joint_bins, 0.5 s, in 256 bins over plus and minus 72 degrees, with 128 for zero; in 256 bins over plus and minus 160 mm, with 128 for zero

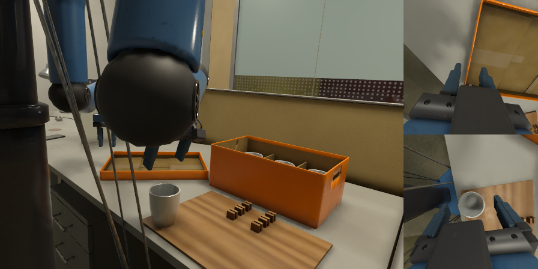R joints -38 -32 133 17 -87 -51, 204 -37 180, 0 38 -93, 100 0 0, 94. L joints 46 -8 105 0 -98 5, 293 438 108, 0 0 -100, 77 -63 0, 40. Torso joints 778. Base. Camera -203 -524 387, 73 65 -21, 68 -74 5

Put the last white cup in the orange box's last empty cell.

128 128 127 128 129 128 255 128 128 127 128 129 128 110 114 128 128 128
